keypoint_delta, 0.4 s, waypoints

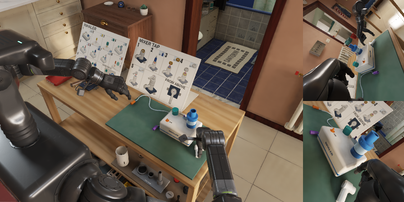R 202 815 625, 0 100 9, 8 -9 99, 56, tips 15 -2 125, 15 96 126, 7 43 74, -10 40 66, -22 39 60. L -137 680 788, 29 93 21, -94 24 24, 33, tips 15 -13 124, 15 -80 125, 6 -44 74, -10 -40 66, -22 -39 59. Base. Camera 883, 0 66 75, 100 1 0

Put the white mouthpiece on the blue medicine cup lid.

R500500500500499504499500495t500500500i500500500m500500499r500500500l500500500 L472500507502500495502499497t500500500i500500500m500500499r500500500l500500500 B500500500
